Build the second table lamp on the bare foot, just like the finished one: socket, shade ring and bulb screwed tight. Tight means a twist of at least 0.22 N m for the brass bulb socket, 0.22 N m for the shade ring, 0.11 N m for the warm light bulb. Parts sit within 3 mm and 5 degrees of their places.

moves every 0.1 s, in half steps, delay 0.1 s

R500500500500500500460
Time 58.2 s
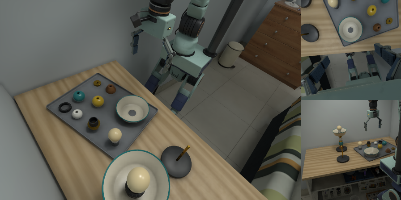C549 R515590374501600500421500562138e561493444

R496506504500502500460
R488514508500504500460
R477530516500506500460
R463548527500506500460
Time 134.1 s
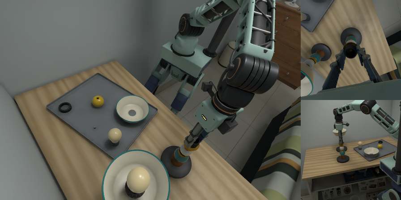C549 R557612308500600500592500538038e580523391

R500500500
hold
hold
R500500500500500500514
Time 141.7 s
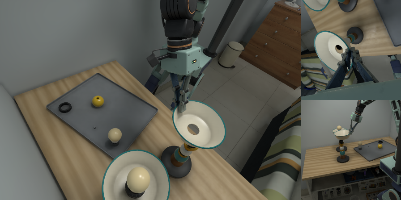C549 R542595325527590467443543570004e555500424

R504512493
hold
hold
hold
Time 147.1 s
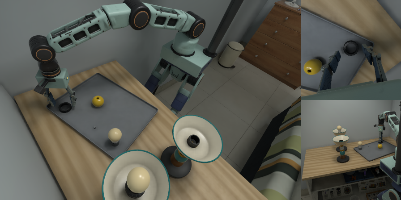C549 R424656364500600500401500489074e496562409

R499526499
R500518500
hold
hold
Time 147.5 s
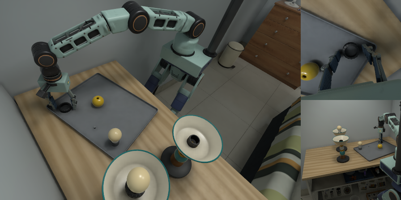C549 R424661364500600500401500489074e496565409

hold
R500500500500500500470
hold
hold
hold
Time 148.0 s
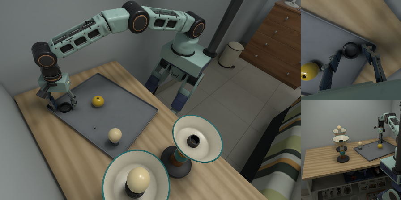C549 R424661364500600500401500489072e496565409

hold
hold
hold
hold
R501488499
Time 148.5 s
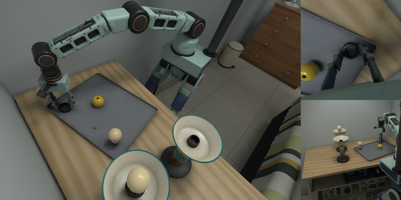C549 R424661364500600500401500489053e496565409

R507472496500496500500
R526454489500482500500
R546442481500468500500
R567434469500460500500
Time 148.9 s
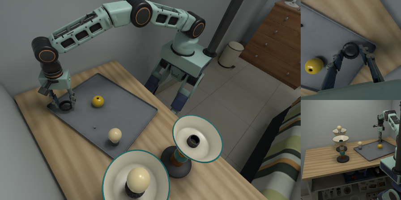C549 R428653363500600500402500479053e497559409

R586434462501454499500
R594436460501450499500
R596438458501446499500
R596440458501444499500
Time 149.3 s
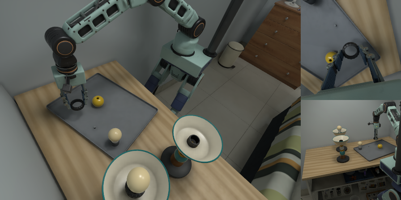C549 R447639355499600499416499446053e508538409

R596442456503444497500e552446497
R597440457503446497500e552452497
R596440455501448499500
R596442458501452499500
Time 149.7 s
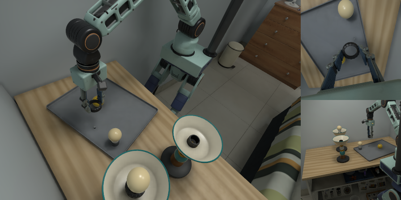C549 R468626345499600500446500416053e520525409

R597442457501456499500
R599442456501458499500
R597444457501456499500
R599446456499454499500
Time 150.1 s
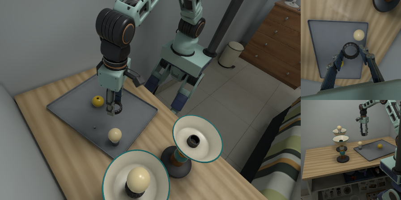C549 R490613336499600500478500402053e530517410

R599448456499452499500
R599448456501448499500
R600452454501442499500
R603456451500436500500
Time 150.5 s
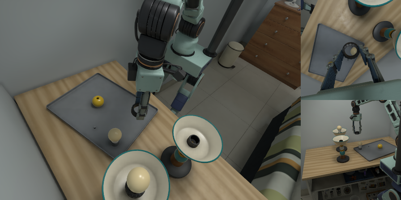C549 R512601327500600500517500401053e538513409

R603460454500432500500
R604466453500428500500
R604474453500426500500
R606488451501430499500
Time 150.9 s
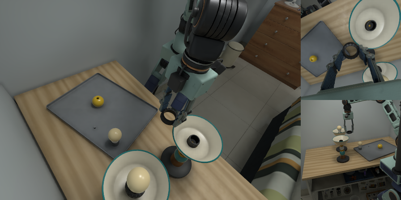C549 R532593318499600500559500420053e544513405

R604504453501436499500
R580532462500440500500
R554554476500442500500
R524552488499458499500
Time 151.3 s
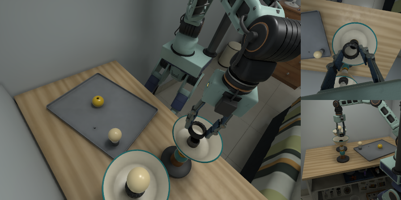C549 R555596309499600501593501464053e549519397

R507534496499478499500
R499514501499490499500
R500504500
hold
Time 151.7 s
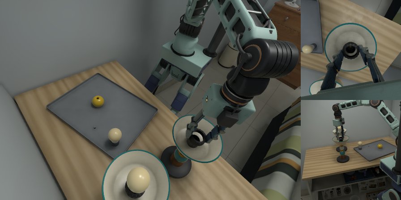C549 R557603308500600500598500480053e548521395

hold
R499508501
R496514501
R497516500
R499516499
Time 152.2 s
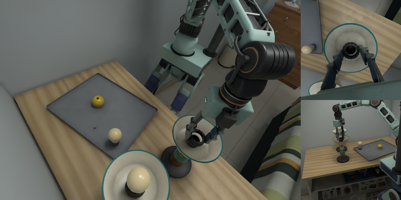C549 R557604308500600500598500480053e548522395

R500518500
R500520500
R500518500
R500514500
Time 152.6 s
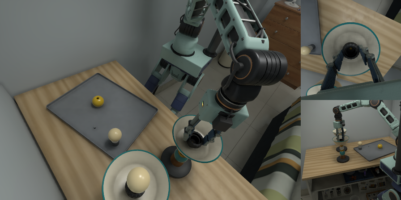C549 R557608308500600500598500480053e547522394

hold
R500504500
hold
hold
R500504500500548500500
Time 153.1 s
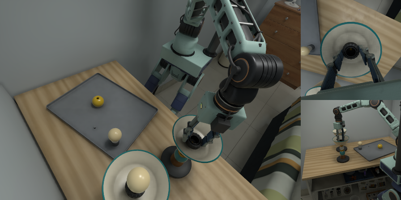C549 R557610308500600500598500480053e547523394

R500504500500596500500
R501504501499612499500
R501504501499614499500
R501504501499616499500
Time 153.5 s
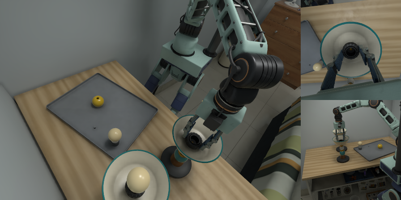C549 R557610308500600500572500431053e551521394

R501504501499614499500
R501502501499614499500
R501502501499612499500e531494501
R501502501497614500500
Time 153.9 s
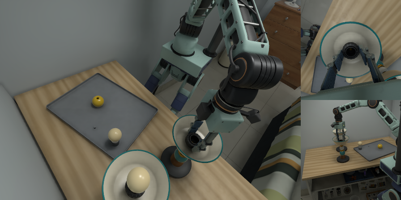C549 R557610308500600500494500400053e556520394

R501502501499614501500
R500502500500614500500
R500502500499614499500
R500502500499614499500
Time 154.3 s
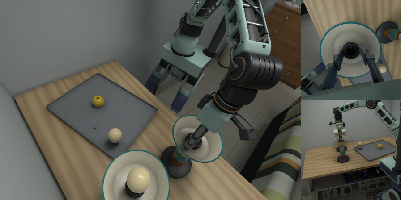C549 R557610308500600500420500440053e562520393

R501502499500614500500
R501502499500614500500
R500502500499612499500
R500500500499612499500
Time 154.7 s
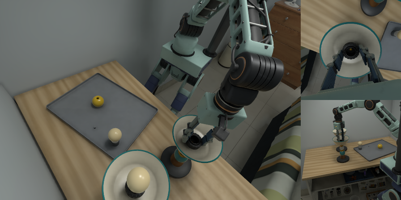C549 R557610308500600500403500523053e567520393

R500500500499612499500
R499500499497614500500
R499500499497612500500
R499500499496612498500
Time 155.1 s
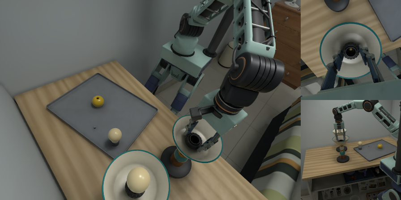C549 R557610308500600501445499583053e572521392

R499500499496614498500
R499500499497612500500
R499500501497612503500e534504498
R499500501497612503500
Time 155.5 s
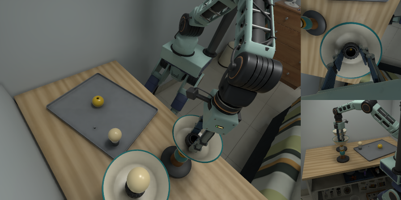C549 R557610308501600501537499593053e576522391

R499500501499612501500
R499498501499612501500
R499498501499604501511
R499498501499564501500
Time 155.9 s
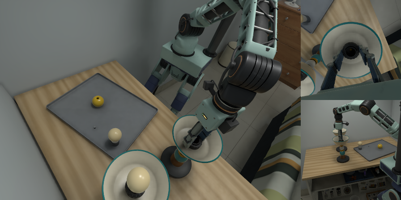C549 R557611308501600500595499532053e582524390

hold
hold
hold
R500502500500500500500
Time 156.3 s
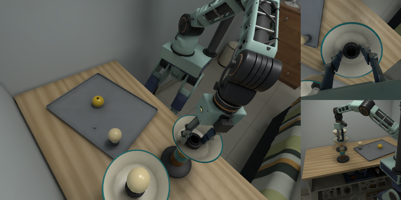C549 R556610308500600499600500504064e584524390

hold
R500500500
hold
R500500500500492500500
R500500500501452501500
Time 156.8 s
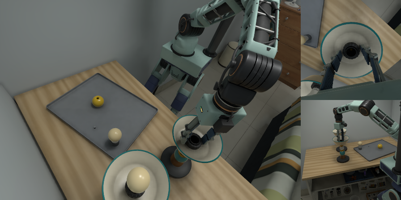C549 R556610308500600499600500504064e584524390

R500500500501410501500
R501500499501392501500
R500500500501388501500
R500500500503390500500
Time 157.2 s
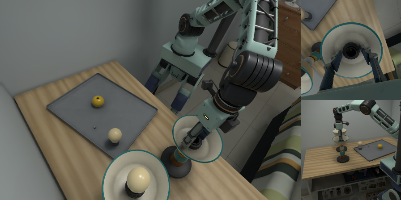C549 R557611308500600500582501557064e580523391

R501500501503390500500
R500498500500388500500
R500498500500390500500e483492505
R500500500501388501500
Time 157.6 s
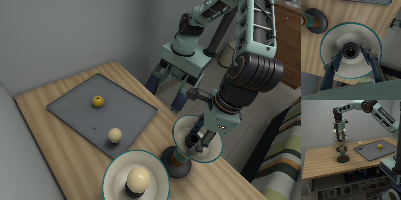C549 R557610308500600500511500599064e575521392

R501502499501388501500
R500500500501388501500
R500500500501390501500
R500500500503390500500
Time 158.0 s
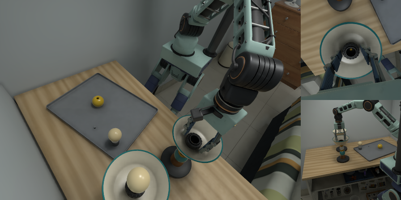C549 R557610308500600500440500580064e571520393

R500500500503388500500
R500500500500388500500
R500500500500390500500
R500500500501388501500
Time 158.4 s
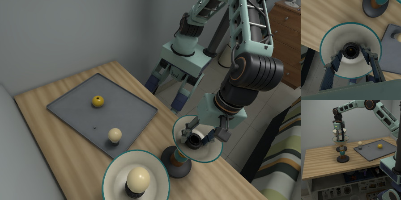C549 R557610308500600500400500496064e565519393

R500502500501388501500
R500500500501388501500
R500500500501388501500
R500500500501388501500
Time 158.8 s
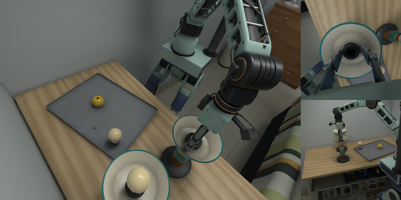C549 R557610308500600500437500422064e560520394

R500500500501398501484
R500500500500436500500
R500500500500478500500
hold
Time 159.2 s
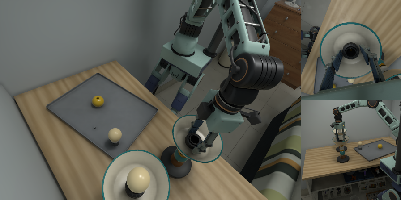C549 R557610308500600500502500400057e555520394

hold
hold
R500500500500500500492
hold
hold
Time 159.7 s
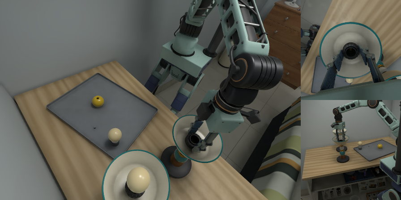C549 R557610308500600500504500400054e555520394

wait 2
R500500500499548499500
R500500500499596499500e527496499
R500500500500610500500
R500500500500610500500
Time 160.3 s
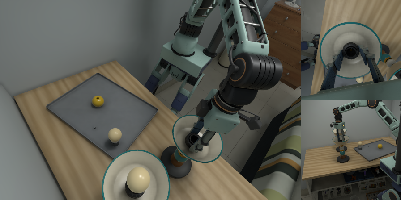C549 R557610308500600500468500405054e558520394

R500500500499612499500
R500500500499612499500
R500500500499610499500
R500500500499612499500
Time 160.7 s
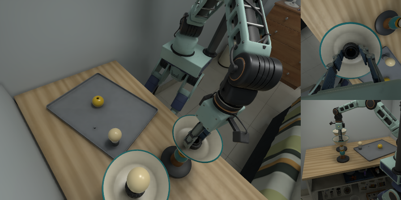C549 R557610308500600500408500462054e563520393

R501500501499612499500
R501500501499612499500
R501500501499612499500
R501500501499612499500
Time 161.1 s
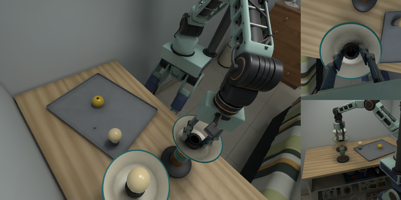C549 R557611308499600500410499545054e568520393

R501498501497610497500
R501498501497610497500
R501498501497612497500
R501498501497612500500
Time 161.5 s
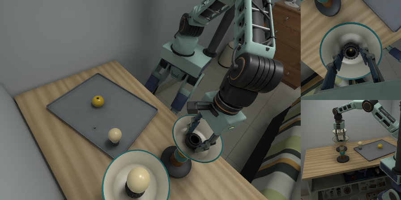C549 R557611308500600501475499597054e573521392

R501498501497612500500e531504498
R501498501497612500500
R501498501497612500500
R503498500497610500500
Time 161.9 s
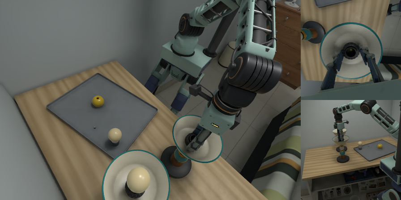C549 R557611308500600501548499588054e578522391

R501498499499612501500
R501498499499604501510
R500498500499564501500
hold
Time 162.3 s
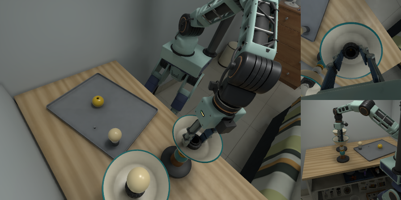C549 R557611308501600500599499514054e583524390

hold
R500502500
hold
R500500500500500500500
hold
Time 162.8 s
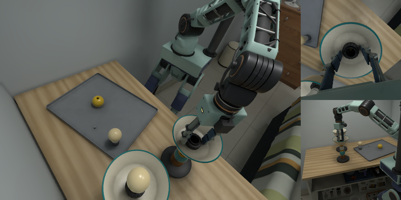C549 R557611308500600500600500504064e584524390

hold
R500500500500452500500
R500500500501404501500
R499500501501390501500
R500500500501390501500
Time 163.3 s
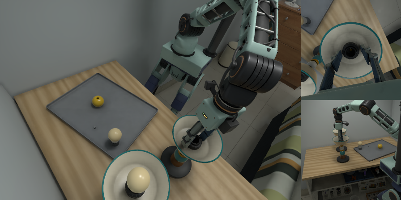C549 R557611308500600500588500548064e582523391

R500500500501388501500
R500500500500388500500
R499500501501390499500
R497500500501390501500
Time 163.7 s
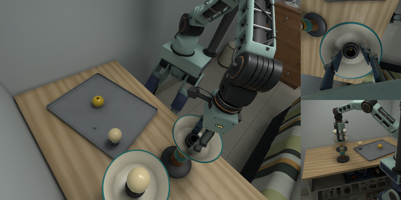C549 R557611308500600500521500598064e576521392

R499500499501388501500e484496501
R501500499501388501500
R501500499501388501500
R500500500501390501500
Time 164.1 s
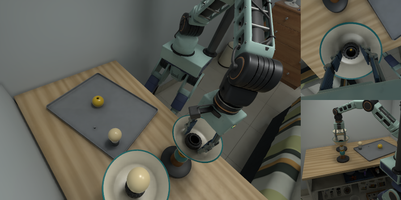C549 R557611308500600500440500580064e572520392

R500500500500388500500
R500500500503388500500
R499500501503388500500
R500502500501390501500
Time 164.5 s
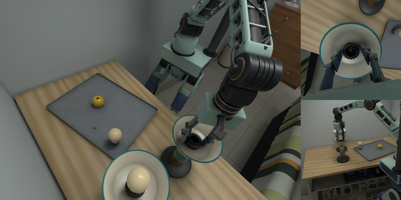C549 R557611308500600500400500507064e566519393

R500500500500390500500
R501500501501390501500
R500500500501388501500
R500500500501388501500
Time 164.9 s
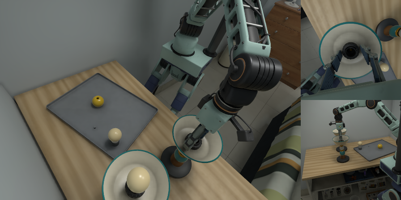C549 R557611308500600500430500429064e561519393

R500502500501390501500
R500502500501396501484
R500500500500436500500
hold
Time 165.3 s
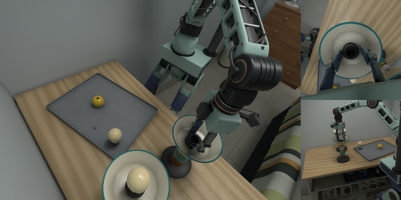C549 R557611308499600500500500400057e556520394

R500498500500498500500
hold
hold
R500500500500500500490
R500500500500508500500
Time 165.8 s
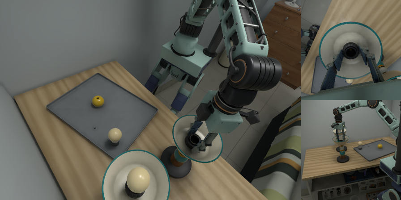C549 R557611308500600500504500400054e555520394

R500500500499548499500
R500500500499590499500
R500500500499608499500
R500500500499612499500
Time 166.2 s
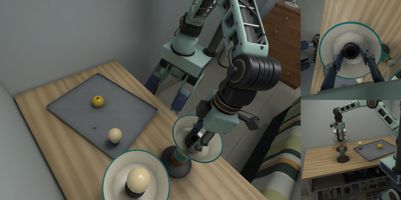C549 R557611308500600500469500405054e557520393

R500500500500610500500e531498498
R500500500500612500500
R500498500499612501500
R500498500499612499500
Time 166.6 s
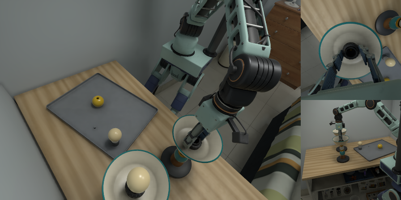C549 R557611308500600500408500461054e563520393

R500498500499612499500
R500498500499612499500
R500498500499612499500
R500498500497612500500
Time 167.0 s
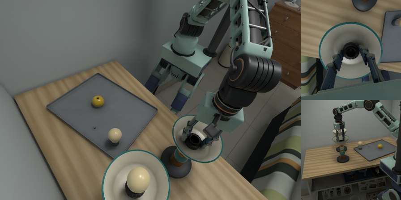C549 R557611308500600500406500535054e568520392

R500498500497612500500
R500498500497612500500
R500498500496612498500
R500498500496612498500
